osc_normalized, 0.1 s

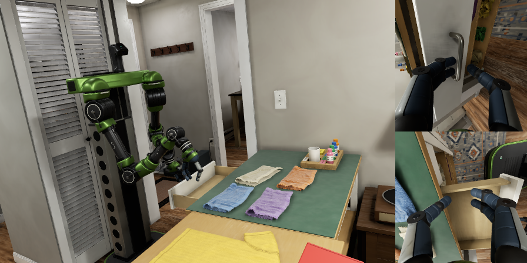R 529 -102 889, 1 0 -100, -100 6 -1, 36, tips 0 -27 145, 12 26 146, -12 26 147. L 282 163 744, 78 0 -62, -62 0 -78, 21, tips 0 20 145, 12 -18 147, -12 -18 147. Base. Camera 1378 -1255 1437, -55 81 -22, 83 54 -12

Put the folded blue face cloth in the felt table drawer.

[0.016, -0.010, 0.002, 0.000, 0.000, 0.000, 0.43, 0.000, 0.000, 0.000, 0.000, 0.000, 0.000, 0.000, 0.000, 0.000, -0.009, -0.026, 0.040, 0.009, -0.020, -0.054, 0.68, 0.000, 0.000, 0.000, 0.000, 0.000, 0.000, 0.000, 0.000, 0.000, 0.000, 0.000, 0.000]
